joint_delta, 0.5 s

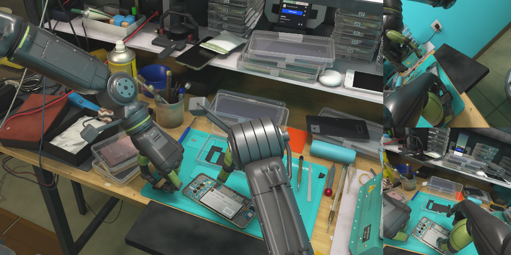R joints 34 66 -17 120 66 -77 53, 468 -295 106, 6 35 -94, 99 -16 0, 36, tips 15 12 124, 15 82 125, 7 44 74, -10 40 66, -21 39 59. L joints 117 -14 -143 74 -165 -34 -84, 442 -154 14, 0 0 -100, 15 99 0, 8, tips 18 -30 107, 18 -62 108, 6 -44 64, -10 -42 57, -22 -41 53. Torso joints 261. Camera -55 -448 642, 71 32 -63, 41 -91 0

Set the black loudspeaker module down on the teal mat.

R500500500500500500500499t500500500i500500500m500500500r500500500l500500500 L486499497498498509493492t499498498i500504499m500500500r500500500l500500500
